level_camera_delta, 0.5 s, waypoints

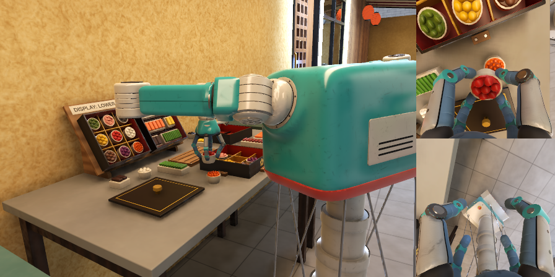R 453 294 1231, 1 100 0, 54 0 -84, 80, tips 0 -47 123, 47 0 123, 0 46 123, -46 0 123. L -11 311 1023, 0 100 0, 99 0 -14, 45, tips 0 29 123, 29 0 123, 0 -29 123, -30 0 123. Base. Camera 1188, -1 24 97, 100 4 0

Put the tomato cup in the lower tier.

R500500500500500500499t500500500i500500500m500500500r501500500 L607512642501462500485t500493498i492500498m500510497r509500498 B500500500
